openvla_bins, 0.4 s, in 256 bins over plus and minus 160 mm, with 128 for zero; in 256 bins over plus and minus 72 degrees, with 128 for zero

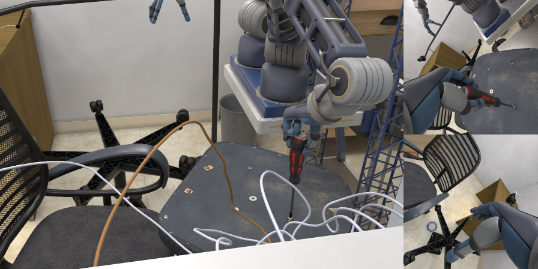R -91 -337 1220, 0 86 51, -98 9 -15, 81, tips 13 -10 103, 18 89 104, 3 90 105, -11 90 102. L 192 21 818, -3 84 55, 47 50 -73, 20, tips 13 -21 104, 19 -52 105, 3 -55 105, -8 -37 47. Camera 1289, 1 -86 -51

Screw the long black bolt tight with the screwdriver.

128 128 128 128 128 128 255 128 128 128 128 128 128 128 128 128 128 128 128 126 128 127 128 64 90 17 128 128 128 128 128 128 128 128 128 128 128 128
